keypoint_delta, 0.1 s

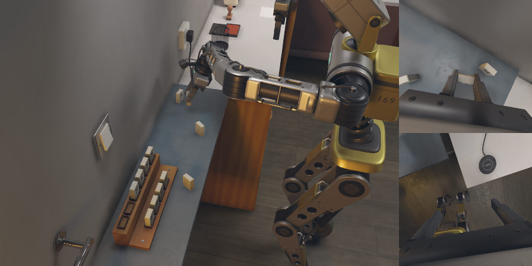R 295 701 1310, 0 100 0, 31 0 95, 110. L -38 913 1183, -43 90 -3, -7 0 100, 32. Camera 983, 0 68 73, 100 -1 0

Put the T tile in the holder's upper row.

R500500500 L487484438504500493500500511
